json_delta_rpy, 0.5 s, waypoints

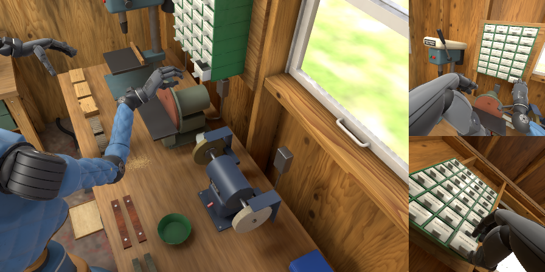R 689 -309 422, 68 -68 -26, 18 -19 96, 28, tips 17 25 124, 26 69 125, 6 69 124, -15 69 121. L 519 58 514, 5 -75 -66, -98 8 -16, 96, tips 17 13 122, 29 -106 124, 6 -107 125, -18 -107 121. Camera -296 -744 1239, 65 21 -73, 33 -94 3

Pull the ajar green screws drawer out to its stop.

{"right": {"position": {"x": 26.7, "y": -25.5, "z": -1.7}, "rotation": {"roll": 0.1, "pitch": 0.1, "yaw": 0.1}, "thumb": {"thumb_x": 0.1, "thumb_y": -0.2, "thumb_z": 0.5}, "index": {"index_x": -0.5, "index_y": -0.3, "index_z": 0.0}, "middle": {"middle_x": 0.0, "middle_y": 0.1, "middle_z": 0.0}, "ring": {"ring_x": -0.3, "ring_y": 0.0, "ring_z": 0.0}}, "left": {"position": {"x": 0.1, "y": -1.0, "z": -0.3}, "rotation": {"roll": 0.1, "pitch": 0.0, "yaw": 0.0}}}
